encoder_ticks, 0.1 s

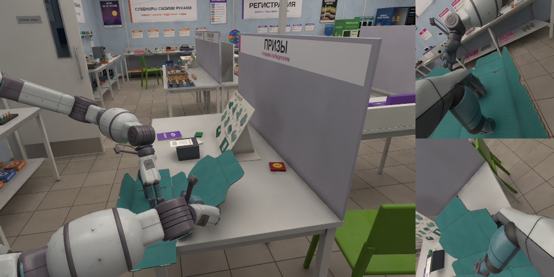R joints 62 32 -38 70 90 -56 56, 853 -123 875, -12 96 -26, 78 -7 -62, 81, tips 22 8 153, 30 111 154, 6 108 154. L joints 72 36 -69 94 74 -53 -22, 688 18 803, -2 -1 -100, -34 94 0, 65, tips 22 -15 153, 30 -102 154, 6 -100 154. Torso joints 494. Base. Camera 792 -832 1400, 13 91 -39, 99 -16 -3
2752,2409,1615,2839,3068,1414,2686,81,22,8,153,30,111,154,6,108,154,2871,2458,1263,3113,2886,1440,1795,65,22,-15,153,30,-102,154,6,-100,154,494,0,0,2048

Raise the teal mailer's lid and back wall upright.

2695,2436,1648,2922,3103,1471,2578,79,22,7,153,30,106,155,6,108,154,2867,2457,1262,3107,2886,1445,1789,72,20,-12,153,30,-104,155,5,-105,155,493,0,0,2048
